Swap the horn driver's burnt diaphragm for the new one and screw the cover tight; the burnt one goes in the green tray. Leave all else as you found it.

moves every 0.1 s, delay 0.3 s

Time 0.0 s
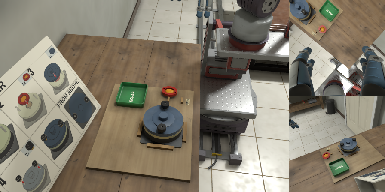C541 R537607492476596487446498584126t518426647i518574647m482574647r482426647e631515541

hold
B505500500
B519500500
B535500500
B545500500
B543500500
B532500500
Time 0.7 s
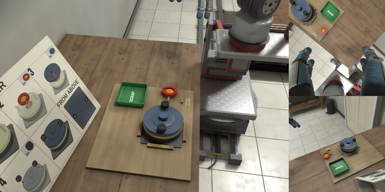C541 R537607488475596487446498584126t518426647i518574647m482574647r482426647e630515538

hold
hold
hold
hold
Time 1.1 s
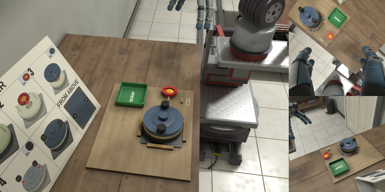C541 R534607472476596487446498584126t518426647i518574647m482574647r482426647e628515522

hold
hold
R499501498499501500500t500502500i500498500m500498500r500502500
R498503495498503500500t500505500i500495500m500495500r500505500
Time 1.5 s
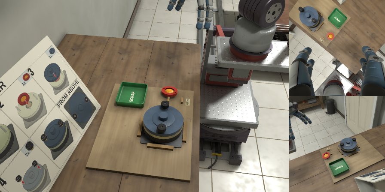C541 R534607473476596487446498584126t518426647i518574647m482574647r482426647e627515522

R496506490497506499500t500509500i500492500m500492500r500508500
R495509485496509499500t500510500i500490500m500490500r500510500
R493513479494512498500t500510500i500489500m500489500r500511500
R491515475492515498500t500507500i500489500m500489500r500511500
R489517471491517498500t500506500i500489500m500489500r500511500
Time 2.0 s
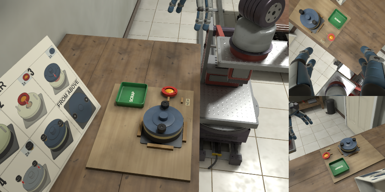C541 R533608471475596485450500586121t518431647i518568647m482568647r482432647e626514521

R489518469491518497500t500505500i500489500m500489500r500511500
R489519468492518495500t500506500i500489500m500489500r500511500
R488519468494519494500t500507500i500489500m500489500r500511500
R488519468496520493500t500508500i500489500m500489500r500511500
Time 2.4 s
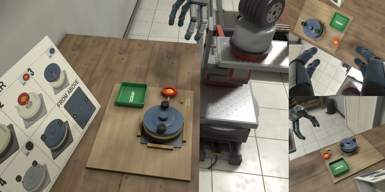C541 R529614461475595481468510594097t518442647i518555647m482555647r482445647e617513517

R488518468498520492500t500508500i500489500m500489500r500511500
R488518468500520490500t500509500i500488500m500488500r500512500
R488518468502520489500t500509500i500488500m500488500r500512500
R489518469504520489500t500509500i500488500m500488500r500512500
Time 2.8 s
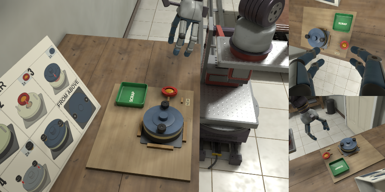C541 R524621447477595479496520598076t518451647i518542647m482542647r482458647e603513508

R490517470505520490500t500509500i500493500m500493500r500507500
R489516472505519491500t500510500i500494500m500494500r500506500
R489516473505518492500t500511500i500495500m500495500r500505500
R491514477505516493500t500511500
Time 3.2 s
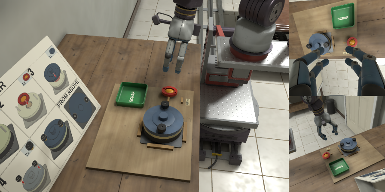C541 R520629435486598487527516595051t518462647i518529647m482529647r482471647e588516494

R494511481504512494500t500506498i500490497m500490497r500510497
R496506488503508496500t500517493i500474489m500474489r500526489
R497504493502505498500t500501500i500499500m500499500r500501500
R498502497t500499502i500508503m500508503r500492503
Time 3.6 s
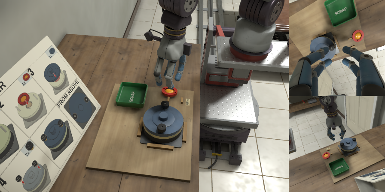C541 R515635424496600497552505586032t518474647i518522647m482522647r482478647e576523480

R499501498500501500500i500515505m500514505r500486505
hold
hold
R500504500
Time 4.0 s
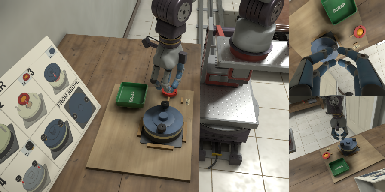C541 R514637421500600500559500581017t518481646i518513645m482514645r482486645e572526476

R499510499
R498520497
R497527496
R498529496
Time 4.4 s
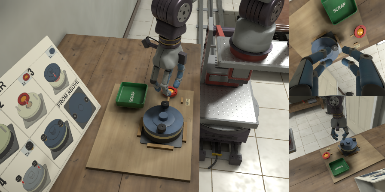C541 R514637420500600500559500581026t518479647i518521646m482521647r482479647e572527475

R499526498
R500520500
R500514500
hold
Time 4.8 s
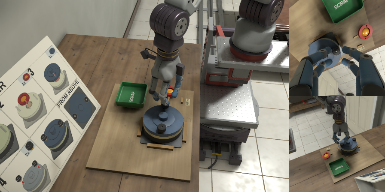C541 R513647419500600500559500581026t518479647i518521646m482521647r482479647e568530471

R500502500
hold
hold
Rt500502500i500499500m500498500r500502500
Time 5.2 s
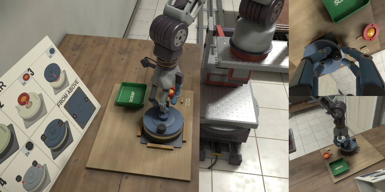C541 R513653419500600500559500581026t518479647i518521646m482521647r482480647e565532469

Rt500506500i500495500m500495500r500505500
R500500499500499500500m500495500
Rt500506500i500495500m500495500r500505500
Rt500506500i500495500m500495500r500505500
Rt500505500i500495500m500495500r500505500
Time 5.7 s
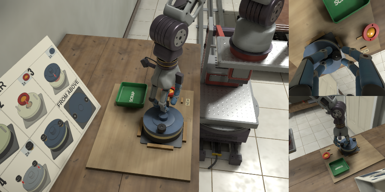C541 R513653419500600500559500581020t518482647i518519646m482518647r482482647e566532469

Rt500506500i500495500m500495500r500505500
Rt500506500i500495500m500495500r500505500
Rt500506500i500495500m500495500r500505500
R500500500500498500500i500495500m500494500r500505500
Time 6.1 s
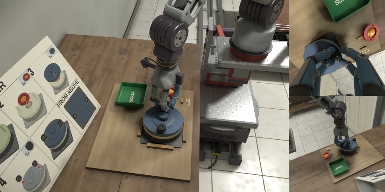C541 R513653419500600500558500581008t518489647i518513647m482512647r482488647e565532469

R500500500500492500500i500495500r500505500
R500500500500483500500t500508496i500490495m500489495r500511495
R500500500500466500500t500524485i500468479m500467478r500533478
R500500500499450500500t500533476i500456464m500456463r500544463
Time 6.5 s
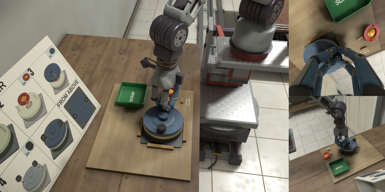C541 R513653419500600500557500582000t519494647i518509647m482508647r482492647e565532469

R500500500499441500500t499535473i500453459m500454458r500546458
R500499500500439500500t499537469i500450452m500451452r500549452
R499499500500438500500t499539465i500448445m500451446r500549447
R500499500500438500500t499540463i500447443m500450444r500550444
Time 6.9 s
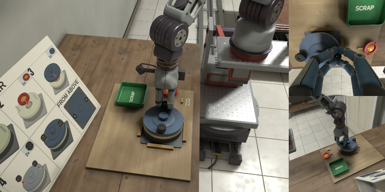C541 R513654419500600500506500600000t519498646i518507646m482503645r482497645e565532469

R499499500499439500500r500549446
R500499500499439499500
R499499500500439499500
R499499500500438500500t500539465
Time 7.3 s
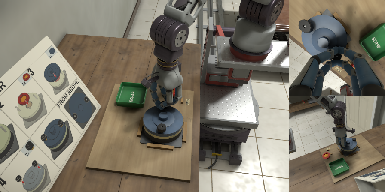C541 R513654419500600500428500569000t519499645i518507646m482503645r482497644e566532469

R500499500499438500500
R500499500499439500500r500550445
R500499500500439500500
R499500500500438500500t498536468
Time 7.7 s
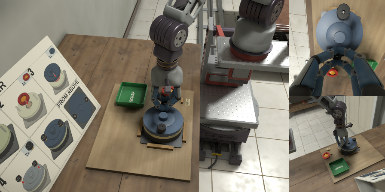C541 R513653419500600500401500489000t519499645i518507646m482503645r482497644e565532469

R500500500500438500500
R500500500499439500500i500447442
R501500500500439499500t498533470
R500500500500439499500
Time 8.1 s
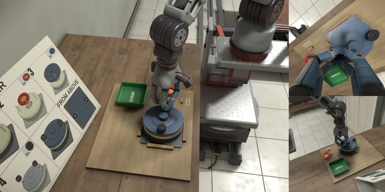C541 R513653419500600500444500417000t520503642i518507646m482503645r482496645e566532469

R500500500500438500500i500445441m500450445r500550446
R500500500499439500500
R501500500500439500500
R501500500500439500500m500449444
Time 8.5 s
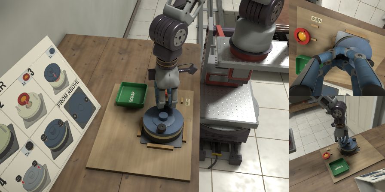C541 R513653419500600500527500404000t520504641i518509647m482504645r482497644e565532469

R501500500500438500500i500444440
R500500500500438500500
R500500501500438500500t498531471
R500500501500441500500r500548448
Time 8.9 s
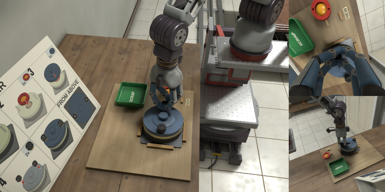C541 R513653418500600500591500458000t520505641i518510647m482504645r482497644e566532469

R501501501500455500500
R501501501500470500500
R500500501500485499500t498532471
Rt498531472
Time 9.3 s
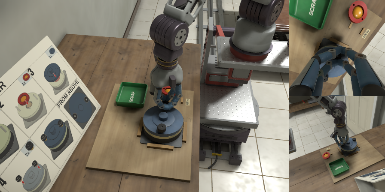C541 R513653418500600500592500540000t520505641i518510647m482504645r482499643e566532469

Rm500448443
hold
Rt498530472i500444442m500449444r500547449
Rt498520483i500453460m500457462r500537466
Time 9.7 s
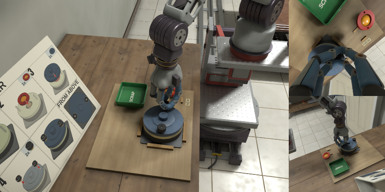C541 R513653418500600500582499557000t520505641i518510647m482506646r482499643e565532469

R500500501500502501500t499498498i500479488m500484489r500511492
R500500501500508501500t499481504i500504500m500508500r500487503
R500500500500518500500t499480504i500509501m500511501r500483504
R499500500500536500500m500512502
R499500500500552500500t499493502i500507501m500507501r500488503
R500500500500560500500t499499501i500502500r500496501
R500500500500561500500i500499500m500499500r500500501
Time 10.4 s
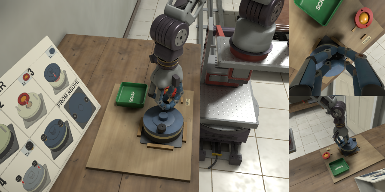C541 R513653419500600500588500547005t519489644i518511646m482511645r482493644e566532469

R500500500501561500500t500501501r500502500
R500500500501561500500t500501501
R500500500500561500500t500501500m500499500
R500500500500561500500t500501500i500499500m500499500r500501500
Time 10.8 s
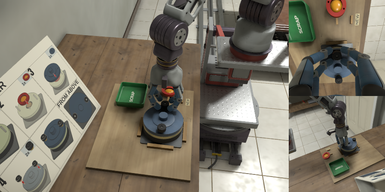C541 R513653419500600500596500471018t518483646i518517647m482517647r482482647e566532469

R500500500500562500500t500501500r500501500
R500500500501562500500i500499499m500499500
R500500500501561500500t500501500i500499499m500499500r500501500
R500500500500561500500r500501500
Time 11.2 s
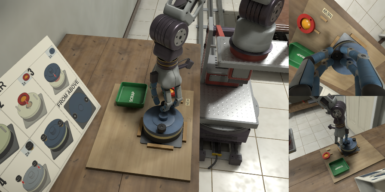C541 R513653419500600500540500408016t518484646i518516647m482516647r482484647e566532469

R500500500500561500500
R500500500500561500500
R500501500501561500500
R500500500501562500500
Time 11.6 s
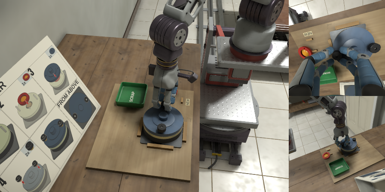C541 R513653419500600500455500411014t518485646i518515646m482515647r482485647e566532469

R500500500500562500500
R500500500500561501500
R500500500501561501500
R500500500501561500500
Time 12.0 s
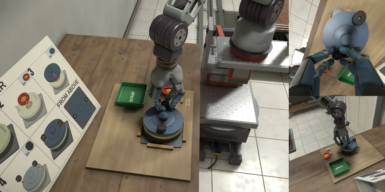C541 R513653419500600500403501476014t518485646i518515646m482515647r482485647e565532469

R500500500500562500500
R500500500500562500500
R500500500500561500500
R500500500501561500500
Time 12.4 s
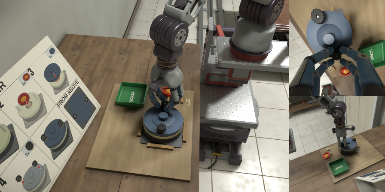C541 R513653419500600500419500559013t518485646i518515646m482515647r482485647e566532469

R500500500501561500500
R500500500501559500500
R500500500500546501500
R500500500500530501500
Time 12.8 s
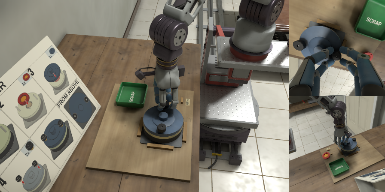C541 R513653419500600500493500600013t518485646i518515646m482515647r482485647e565532469

R500500500500515500500
R500500500
hold
hold
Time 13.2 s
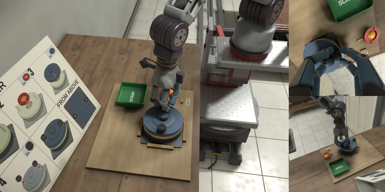C541 R513653419500600500556500583013t518485646i518515646m482515647r482485647e566532469

Rt500503500i500497500m500496500r500503500
Rt500504500i500495500m500495500r500505500
Rt500504500m500495500r500505500
R500500500500499500500t500504500i500495500m500495500r500505500
Rt500504500i500495500m500495500r500505500
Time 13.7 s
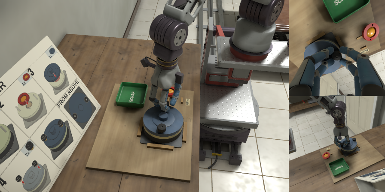C541 R513653419500600500559500580013t518486646i518514646m482514647r482486647e566532469

R500500500500498500500t500504500i500495500m500495500r500505500
R500500500500493500500t500504500i500495500m500496500r500505500
R500500500500483500500t500504498i500493497m500492497r500508497
R500500500500465500500t500519489i500472483m500471482r500529482
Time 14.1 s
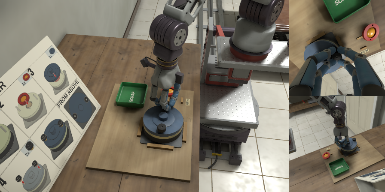C541 R513653419500600500559500581001t518491646i518509647m482508647r482491647e566532469

R500500500500449500500t500531478i500457465m500456464r500544464
R500500500500441500500t500532477i500456462m500456462r500545461
R500499500499439500500t500534474i500453456m500454456r500548455
R500499500499439500500t500536470i500450449m500451449r500551448
